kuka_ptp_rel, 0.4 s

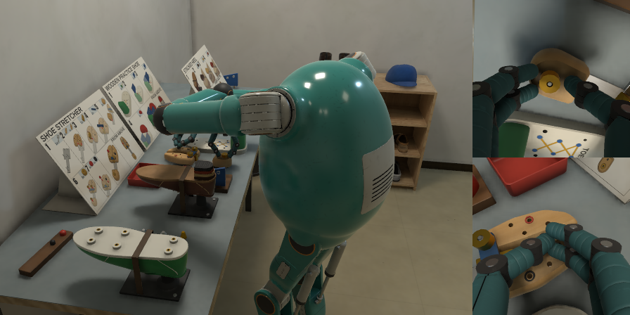R joints 64 13 -32 41 91 -69 12, 572 59 52, -2 80 -60, 100 3 0, 0, tips 0 -5 144, 12 3 146, -12 3 145. L joints 77 28 -72 98 -105 89 130, 387 -3 57, -1 1 -100, 69 73 0, 25, tips 0 22 146, 12 -21 147, -12 -21 146. Torso joints 487. Base. Camera -641 1038 834, 60 -64 -48, -73 -68 0

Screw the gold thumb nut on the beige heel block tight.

L: PTP_REL {A1 -2.27, A2 -0.28, A3 2.51, A4 0.53, A5 -1.80, A6 1.85, A7 27.60}
L: GRIP(25.8)
